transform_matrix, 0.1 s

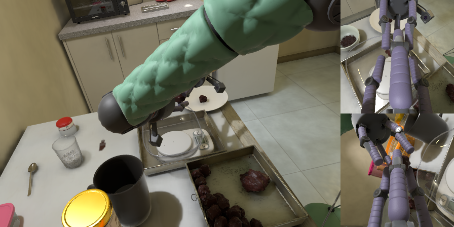R 611 265 970, -17 98 -9, 86 11 -50, 29. L 607 288 976, 16 -89 -42, -82 -36 45, 49. Camera 262 722 1312, 54 -62 -57, -81 -57 -14
right matrix: 0.480 0.861 -0.170 0.611 0.158 0.105 0.982 0.265 0.863 -0.498 -0.086 0.970; gripper: 0.029
left matrix: 0.552 -0.819 0.156 0.607 -0.275 -0.356 -0.893 0.288 0.787 0.450 -0.422 0.976; gripper: 0.049

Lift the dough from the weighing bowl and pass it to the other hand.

right matrix: 0.480 0.860 -0.170 0.611 0.158 0.105 0.982 0.265 0.863 -0.498 -0.086 0.970; gripper: 0.028
left matrix: 0.559 -0.815 0.152 0.609 -0.274 -0.355 -0.894 0.275 0.782 0.458 -0.422 0.969
